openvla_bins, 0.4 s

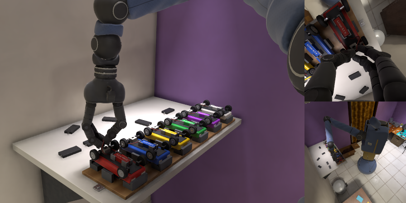R -140 106 745, -8 97 23, -95 0 -32, 0, tips 0 -10 175, 15 14 178, -15 1 175. Base. Camera 1231, 3 -95 -31

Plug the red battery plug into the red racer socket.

142 135 118 128 130 129 0 128 128 128 128 128 128 128 128 128 128 128 128
